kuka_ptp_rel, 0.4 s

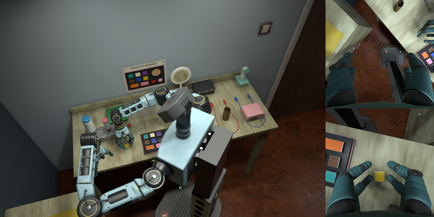R joints 71 12 -88 66 98 -83 -7, 454 7 50, -34 21 -92, 52 85 0, 33, tips 19 -25 131, 19 25 131, -19 24 131, -19 -25 131. L joints 102 65 -90 119 -80 97 -35, 407 242 248, 0 0 -100, 0 -100 0, 112, tips 19 66 131, 19 -66 131, -19 -66 131, -19 66 131. Torso joints 688. Base. Camera -246 570 1440, 36 -52 -78, -85 -52 -5

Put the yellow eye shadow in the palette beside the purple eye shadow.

R: PTP_REL {A1 -2.02, A2 -1.12, A3 -0.83, A4 -2.70, A5 -1.47, A6 1.75, A7 -1.82}
R: GRIP(38.1)
R: SET_thumb({thumb_x 0.0, thumb_y -2.0, thumb_z 0.0})
R: SET_index({index_x 0.0, index_y 2.5, index_z 0.1})
R: SET_middle({middle_x 0.0, middle_y 3.1, middle_z -0.1})
R: SET_ring({ring_x 0.0, ring_y -1.8, ring_z -0.1})
